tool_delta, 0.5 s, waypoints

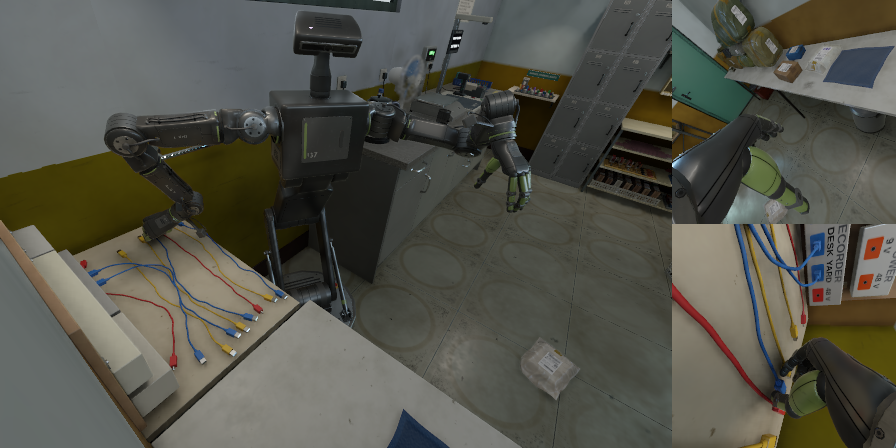R -595 749 862, -53 73 42, -62 -1 -78, 13, tips 15 27 124, 16 66 125, 6 44 74, -10 40 66, -21 40 59. L 447 372 679, 0 100 0, -39 0 92, 96, tips 15 12 123, 21 -106 124, 4 -106 125, -13 -107 122, -28 -104 102. Base. Camera 763, 5 59 80, 100 -9 0

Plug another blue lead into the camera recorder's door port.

R494500508500500500495t500505499i500497500m500500500r500500499l500500499 L500500500500500500500 B500500500
